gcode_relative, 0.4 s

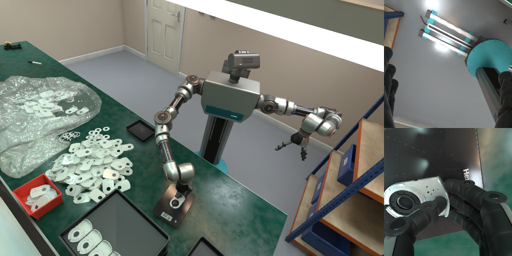R 669 -115 791, -4 1 -100, -92 39 4, 3, tips 0 -10 145, 23 5 146, 0 10 147, -23 7 146. L 344 427 1040, 0 0 -100, 0 -100 0, 126, tips 0 76 145, 23 -74 147, 0 -74 147, -23 -74 147. Base. Camera 1261 -48 1833, -74 -10 -66, -25 96 14

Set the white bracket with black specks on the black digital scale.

T1 G91 G1 X-4.6 Y-2.5 Z32.3 A0.0 B0.0 C0.0 S41.8
T1 M100 (thumb) 0.0 -21.8 0.1
T1 M100 (index) 0.0 24.0 0.9
T1 M100 (middle) 0.0 20.3 -0.2
T1 M100 (ring) 0.0 21.2 -0.1
